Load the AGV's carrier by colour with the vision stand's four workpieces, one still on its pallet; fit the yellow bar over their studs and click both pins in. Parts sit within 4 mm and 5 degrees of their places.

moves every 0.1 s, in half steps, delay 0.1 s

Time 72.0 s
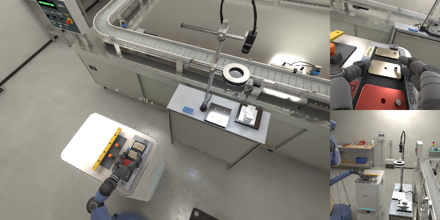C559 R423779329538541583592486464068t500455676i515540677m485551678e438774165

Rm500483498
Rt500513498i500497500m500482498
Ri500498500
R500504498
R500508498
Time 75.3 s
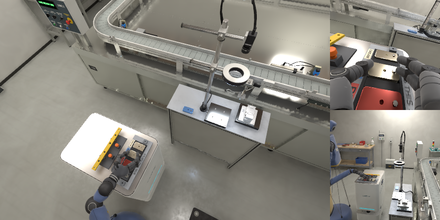C559 R423776329539541583592486464055t500461676i515538678m485539678e437774165

hold
R500498498
R504498499 B499502500
R506496501m500498500 B499504500
R506496501m500499500 B499505500
R508498500 B498506500
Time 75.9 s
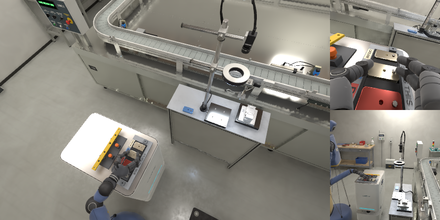C559 R423775329538541583592486464055t500461676i515538678m485538678e437774165

R513498501 B498507500
R515496501 B498508500
R517498502 B497509500
R519498502 B497509500
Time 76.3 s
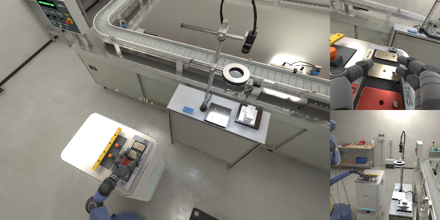C559 R423775329539541583592486464055t500461676i515538678m485538678e436774165

R518496500 B497510500
R523498501 B496512500
R523498503 B496513500
R523496503e533496502 B496513500
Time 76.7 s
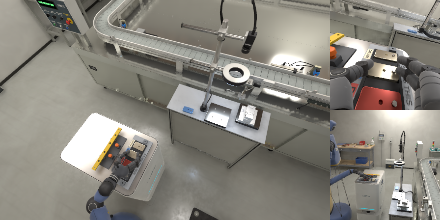C559 R423776329539541583592486464055t500461676i515538678m485538678e436774164

R525496502e536496504 B496514500
R530498503 B496514500
R530498503 B496515500
R530496503 B496515500
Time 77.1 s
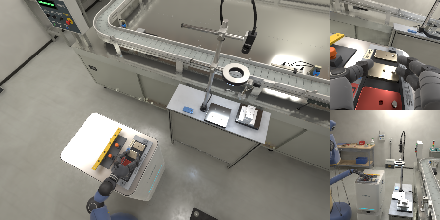C559 R424776329539541583592486464055t500461676i515538678m485538678e436773163

R530496503 B495515500
R530498503 B495516500
R529496501 B495516500
R532496503 B495516499
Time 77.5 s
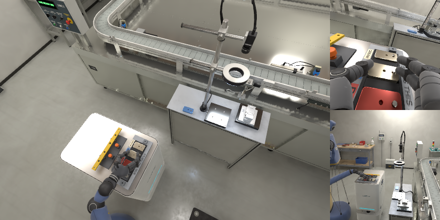C559 R423776329539541583592486464055t500461676i515538678m485538678e435772162

R530498503 B496516500
R530498503e542490502 B496516500
R530496505 B495516500
R530496503 B495515500
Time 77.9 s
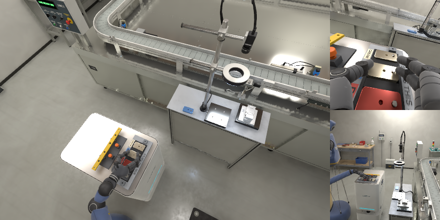C559 R424776329539541583592486464055t500461676i515538678m485538678e435770161

R527496502 B496514500
R525496502 B496514500
R526498504 B496514500
R523496503 B496513500
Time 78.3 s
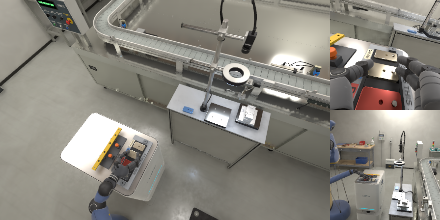C559 R424776329539541583592486464055t500461676i515538678m485538678e434769160

R521496501 B496512500
R521496501 B497511500
R519496502 B497510500
R517498502e531490499 B497509500
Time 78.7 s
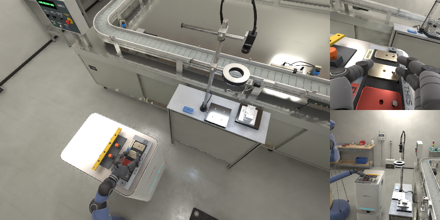C559 R423775329539541583592486464055t500461676i515538678m485538678e434767159

R515496501 B498509500
R513496501 B498508500
R511496502 B498506500
R508496500 B499504500
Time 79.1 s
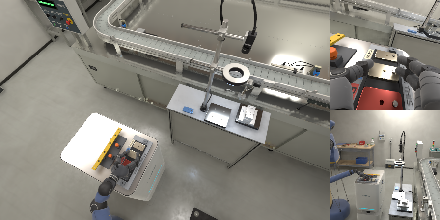C559 R423776329539541583592486464055t500461676i515538678m485538678e434765158

R506498499 B499504500
R502498500
R500496498 B499501500
hold
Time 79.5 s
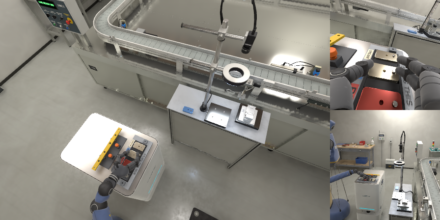C559 R423775329539541583592486464055t500461676i515538678m485538678e434765158

hold
hold
R498496500494502501500t500496500i500503500m500504500
R498494500487504505500t500494500i500506500m500506500
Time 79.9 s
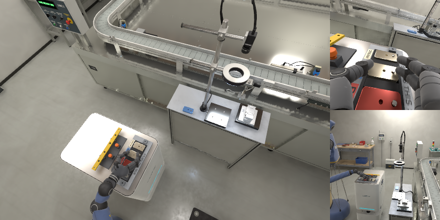C559 R424776328539541582592485464055t500460676i515538678m485538678e434765157

R498492500480506509500
R500492500474508511500
R500490502470510511500e456522581
R499492502470510513500
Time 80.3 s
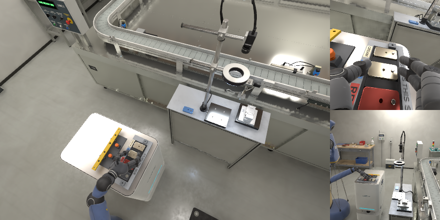C559 R424775329539557573591486462066t500455676i515544678m485543678e427768165

R499494502476508512500
R498496500483504508500e453514571
R500494502487504505500e425516564
R500492502489506505500e382520566
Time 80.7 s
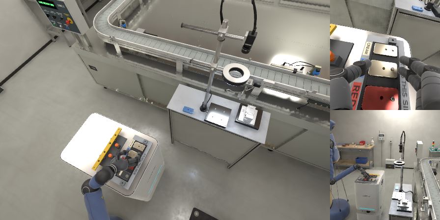C559 R424774329536569562591487461066t500455676i515544678m485544678e418771181

R498496500489504505500e356516566
R499496502490504502500e348510562
R500496502492504502500e347500556
R499500496492504502500e356490550
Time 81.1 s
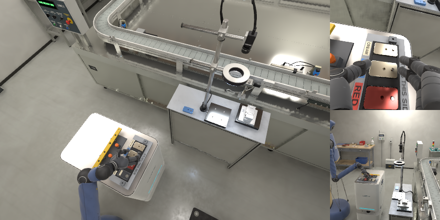C559 R424773330534575557591488460066t500455676i515544678m485544678e390775193

R498504492e405490533
Re464496513
hold
hold
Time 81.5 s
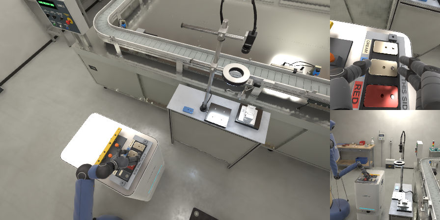C559 R423774329534577554591488460066t500455676i515544678m485544678e370774199

hold
R496500499
R493502498500502498500
R493504498
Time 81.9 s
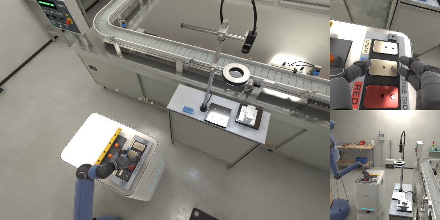C559 R423774329535577554590487459066t500455676i515544678m485544678e369774199

R496506499
R498506499
R498504499
R498504499e494500493
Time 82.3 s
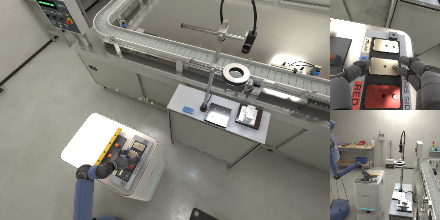C559 R423776329536577554590487459066t500455676i515544678m485544678e369774197

R498504499e482498494
R498502499e485498497
R498496499e513502501
hold
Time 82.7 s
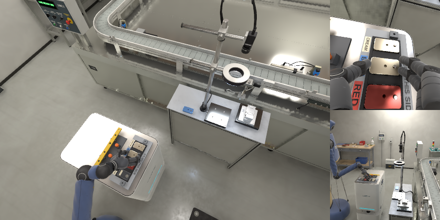C559 R423777329536577554590487459067t500455676i515544678m485545678e366773196

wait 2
R498496499
Rt500500501
Ri500492500m500492500
Ri500488500m500488500
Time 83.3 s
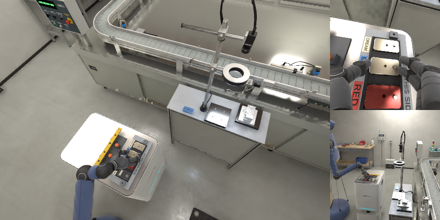C559 R423777329536577554590487459067t500454677i515544678m485544678e368774196

Ri500488500m500488500
Rt500500499i500495500m500490500
Rt500504499m500498499
Rt500511498i500496498m500493498
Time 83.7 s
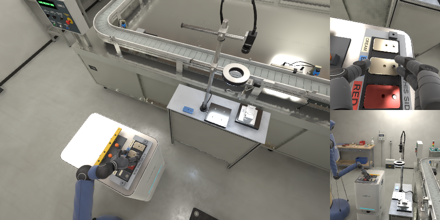C559 R423777329536576554590486459059t500454677i515532678m485539679e368774196

Rt500517497i500491497m500488497
Rt500516497i500490497m500486497
hold
hold
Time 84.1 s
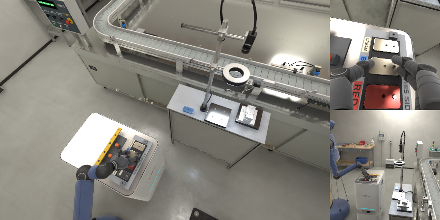C559 R423777329536576554590487459045t500464675i515524675m485540678e368774197

Ri500499500
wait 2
R498498499
R500498498
R500496498
R500494498
R500490498
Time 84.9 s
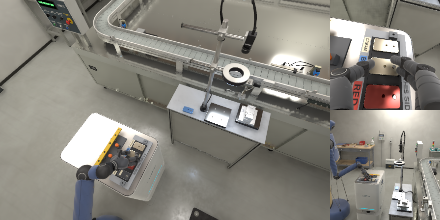C559 R423777329536577554590487459044t500464675i515522675m485540678e368774197

R498486499
R498484499
R498486499
hold
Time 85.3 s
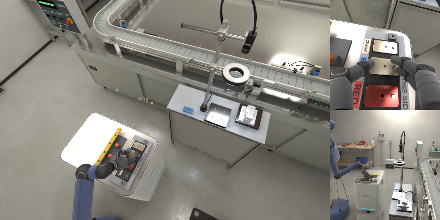C559 R423774329535576554590487459044t500464675i515522675m485540678e367773199

hold
R497496497
hold
R498494499
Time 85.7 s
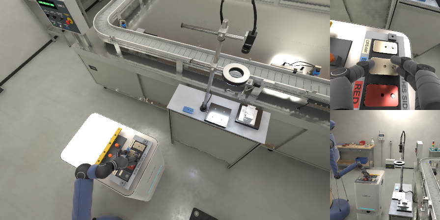C559 R423774329535576554590487459044t500464675i515522675m485540678e367773199

R498486499e505490505
R498474499e505476503
R500466498e502468501
R498472499e502472501
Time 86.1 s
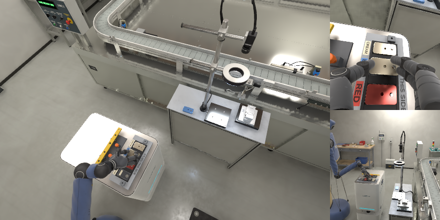C559 R423770329536577554590487459044t500464675i515522675m485540678e367771200

R498486499e504486501
hold
hold
hold
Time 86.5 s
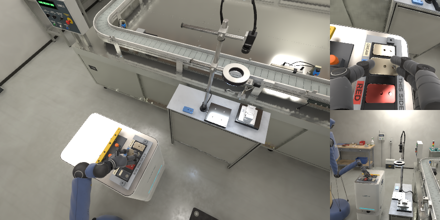C559 R423768329536577554590487459044t500464675i515522675m485540678e367767200

hold
B499500500
B490503500
B476508500
B464512500
